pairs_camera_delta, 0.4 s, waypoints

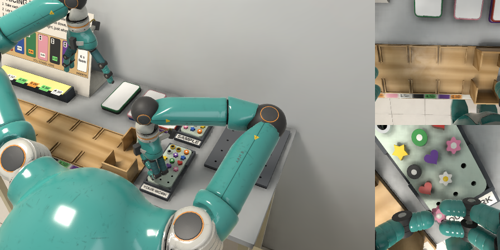R -102 134 1139, 1 72 69, 58 56 -59, 4, tips 0 -12 129, 12 10 131, -12 9 130. L -289 -155 1154, 0 72 69, 90 31 -32, 126, tips 0 75 145, 12 -74 147, -12 -74 147. Base. Camera 928, 0 -72 -69

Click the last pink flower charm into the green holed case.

R: position x=-1 y=+13 z=+12 grip=-4 thumb thumb_x=+0 thumb_y=+2 thumb_z=-1 index index_x=+0 index_y=-4 index_z=-2 middle middle_x=+0 middle_y=-1 middle_z=-1 | L: position x=+0 y=+0 z=+0 | base forward=+0 left=+0 turn_left=+0.0
